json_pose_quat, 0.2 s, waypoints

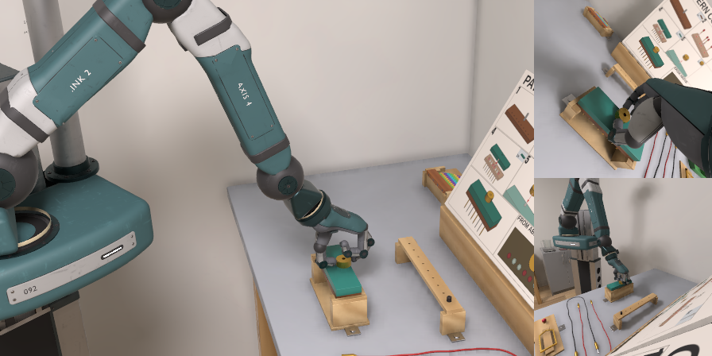R 262 489 74, 0 0 -100, 41 91 0, 14, tips 19 26 107, 17 67 108, 6 45 69. Base. Camera 1064 -380 837, -67 59 -44, 68 73 -6
{"arm": {"position": [0.262, 0.489, 0.074], "rotation": [0.001, 0.208, 0.978, -0.001], "gripper": 0.014, "thumb": [0.019, 0.026, 0.107], "index": [0.017, 0.067, 0.108], "middle": [0.006, 0.045, 0.069]}, "base": [0.000, 0.000, 0.000]}

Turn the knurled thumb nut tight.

{"arm": {"position": [0.263, 0.489, 0.074], "gripper": 0.016, "thumb": [0.011, 0.026, 0.107], "index": [0.025, 0.068, 0.108], "middle": [0.006, 0.045, 0.068]}}
